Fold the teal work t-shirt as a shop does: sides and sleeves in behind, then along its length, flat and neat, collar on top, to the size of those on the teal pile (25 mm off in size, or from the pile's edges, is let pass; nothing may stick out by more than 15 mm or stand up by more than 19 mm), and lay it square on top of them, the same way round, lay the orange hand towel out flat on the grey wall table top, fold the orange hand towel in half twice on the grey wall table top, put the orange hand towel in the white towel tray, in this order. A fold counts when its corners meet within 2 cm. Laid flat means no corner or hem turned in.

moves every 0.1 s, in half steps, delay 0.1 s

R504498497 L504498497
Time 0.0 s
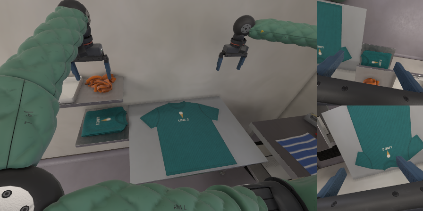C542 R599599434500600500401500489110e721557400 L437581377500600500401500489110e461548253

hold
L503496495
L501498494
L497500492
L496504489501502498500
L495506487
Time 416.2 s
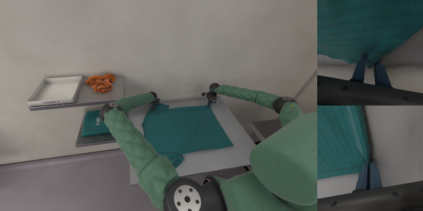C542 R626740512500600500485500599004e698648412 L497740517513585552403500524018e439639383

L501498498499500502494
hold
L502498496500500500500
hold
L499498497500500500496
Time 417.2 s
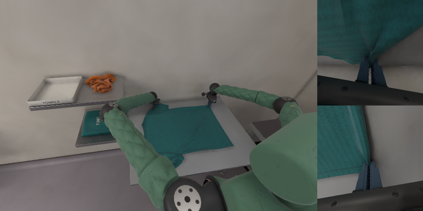C542 R626740512500600500485500599004e698648412 L497740517513585551403500524004e439639383

hold
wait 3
R500492496 L501492494499502502500
R501488494 L502482487497506501500
R502482492 L503470484496510503500
R502478487 L503462479495512502500
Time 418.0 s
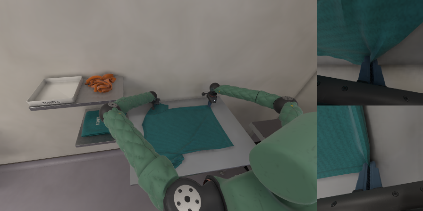C542 R626739511500600500485500599004e699647412 L497737515514586549404500528003e438638382

R502472486 L506452474492516503500
R503468484 L506446469492520503500
R504468482 L507446466491522505500
R503468479 L505446465489524504500
R503468479 L506446463488526506500
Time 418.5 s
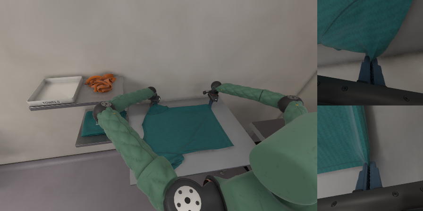C542 R627731507500600500485500599004e704643410 L498724508519590540410499544003e433633377

R505468480 L505448462488526506500
R504470478 L507450461488526506500e505484503
R503470475 L506450459488526506500
R506470474 L507450457489526508500
R506468474 L507450457491526509500
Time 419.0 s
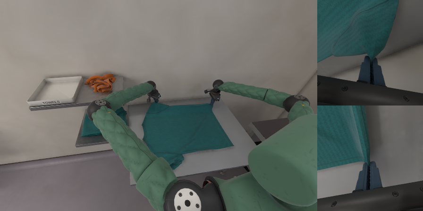C542 R628724501500600500485500599004e710640407 L500712498522594526423500564003e429626374

R505472471 L506452454491526509500
R505474471 L507454452491526509500
R505476471 L508458451491526509500
R505478471 L508460451491526509500e508482506
R503478470 L506460450491526509500e507478503
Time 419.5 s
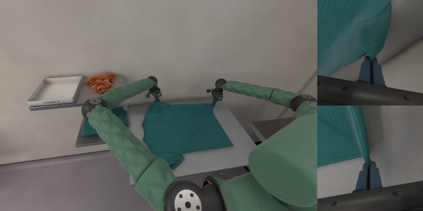C542 R629718494500600500485500599004e716637404 L502701485519597515440499580003e426620370

R506478469 L507462448493524510500
R506480469 L508464446493522510500
R504480469 L509464449494522508500
R505484471 L507468452494520508500
R504486478e500496500 L505476461497516507500
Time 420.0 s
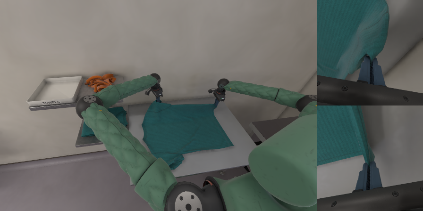C542 R630713487500600500485500599004e721635400 L503692472513599506458500591003e424614366

R501490483 L503482470497512505500
R502492487 L503486479498508504500
R502496492 L502492487
hold
hold
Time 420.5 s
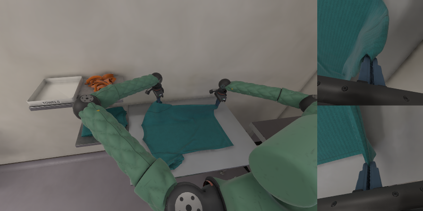C542 R630712484500600500485500599004e722634399 L504690468510599504464500593003e423612365

hold
hold
hold
R502496496
L497498496
hold
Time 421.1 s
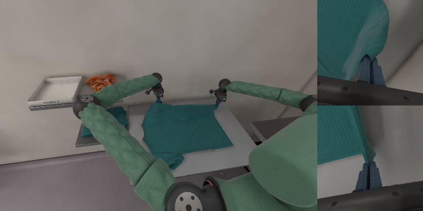C542 R630712484500600500485500599004e722634399 L504690468510599504463500593003e423612365

hold
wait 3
R501498494 L502498490499504502500e513502515
R502500490 L504502482498506504500e510500511
R505502485 L504506473498510504500e508504511
R505504480 L505510467497512505500
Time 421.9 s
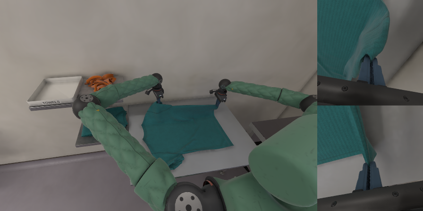C542 R631713483500600500485500599004e724634398 L504691466509600503466500594003e422611364

R506508474 L507516457498516508500
R505510471 L507522452498520508500
R506510469 L505526447498522510500
R505510471 L505526447496522509500e504506506
R507512472 L505526452497522505500e506504507
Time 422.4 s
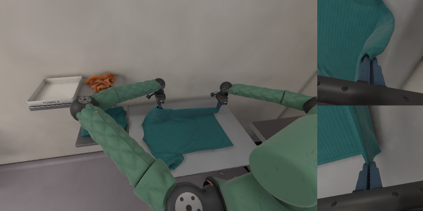C542 R632715477500600500485500599004e727635395 L506697454502600501482499598003e420612362

R505516471 L507526452498522504500e497516501
R505516471 L507530452499524502500e496522500
R504516473 L506532454500524500500e497518501
R503516475 L505534456500524500500
R503518475 L505536456500524500500
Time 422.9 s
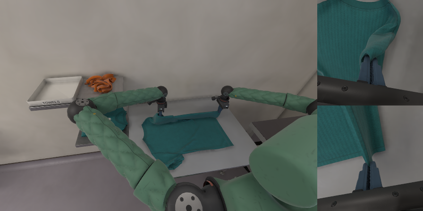C542 R633720470500600500485500599004e731637393 L508705443500600500503500600003e417615359

R503518475 L504536458500524500500
R504520478 L505536461500524500500
R504520478 L505538461500522500500
R504522478 L505542462500524500500
R503524479 L504540464500524500500e505520509
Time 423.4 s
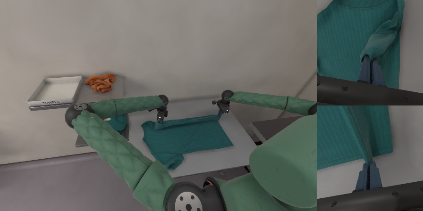C542 R634726464500600500485500599004e733640391 L509716432500600500524500597003e415620357

R504524482 L505542465500522500500
R504522482 L505544465500522500500
R504524482 L505546467500522500500
R501524483 L503544470500522500500
R501524485 L503544470500520500500
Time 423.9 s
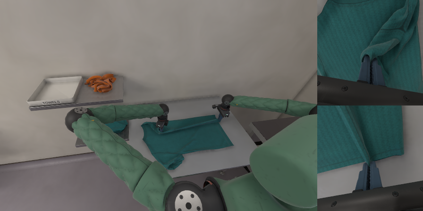C542 R635733460500600500485500599004e734643389 L510728424500600500543500590003e414626356

R502520487 L501540474499518502500e507520512
R502516490e492508507 L501532478499514502500e510512516
R502512492e489502510 L502524486500510500500
R501506494e489502510 L502516487500508500500
Re489510508
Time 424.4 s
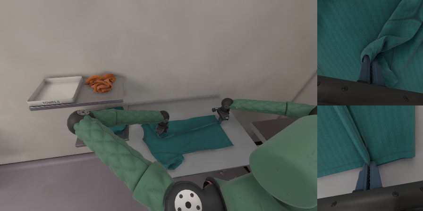C542 R635738457500600500485500599004e734644389 L511738419500600500555500584004e414629357

R501498498 L498502495
L499500497
hold
hold
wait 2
R500494500 L504494502500498500500
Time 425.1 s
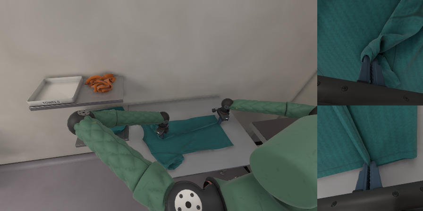C542 R635739457500600500485500599004e734644389 L511738419500600500556500583004e414629357

R498490504 L507486508
R498486508 L512478517500496500500
R499482511 L515470525500492500500
R498476513 L519460531500490500500
R498470514 L519452535500488500500
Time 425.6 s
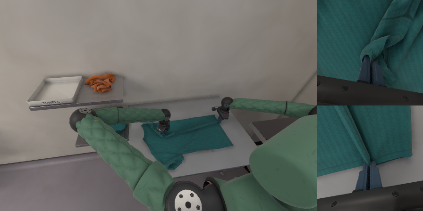C542 R635736460500600500485500599004e734643390 L514732424500600500551500586003e417627360

R497468516 L512448536500486500500
R498468519 L499446539502484501500e519478520
R497470521 L495444539502482501500e516478517
R497470521 L494446537500482500500e514480513
R494470522 L493448539500482500500
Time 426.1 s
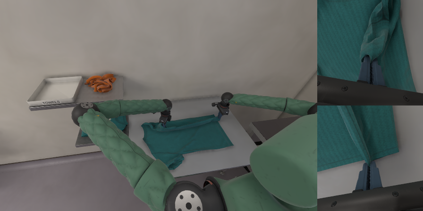C542 R634728465500600500485500599004e732641391 L515719434500600500538500593003e420620363

R495468524e478492518 L493446543500482500500
R495470524e478490518 L493450543500480500500
R496472522e478492518 L493452543500480500500
R496474522e475496521 L492456545500482500500
R497470525 L492452549502482501500
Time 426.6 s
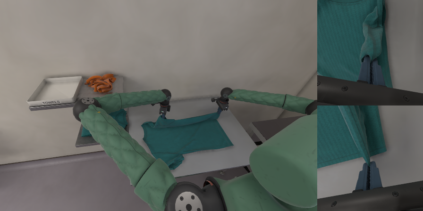C542 R633721472500600500485500599004e729637394 L513707447500600499521501598003e422615365

R494472526 L492456549502482501500
R494474526 L493458548500482500500e528488529
R494472526 L491456547500484500500e530486530
R497472525 L493454548502486501500
R497474525 L493460548502486501500
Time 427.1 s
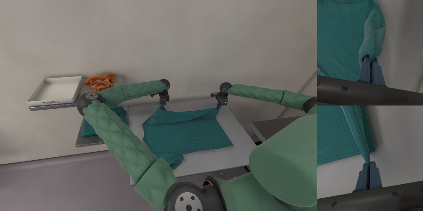C542 R632715479500600500485500599004e725634397 L511696460500600500507500600003e427611369

R495476529 L492464554500484500500
R494488531 L490484555501484498500
R493502530 L491504557501484498500e538516540
R495512529 L490522555502484496500e537522539
R496518527 L492532549502486496500e535532539
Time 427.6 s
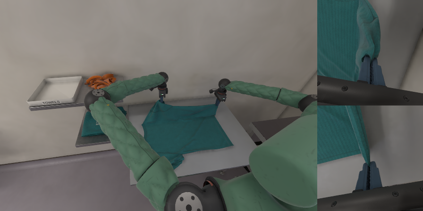C542 R630714488500600499485501599004e720635401 L509694475502600500492501600003e433611375

R495522524 L492538545502486496500e532538535
R495522524 L491540547502484496500e536540537
R495520524 L491538547502484496500e538540538
R495520524 L491538547503482495500e538542538
R497518521 L494534541504484495500
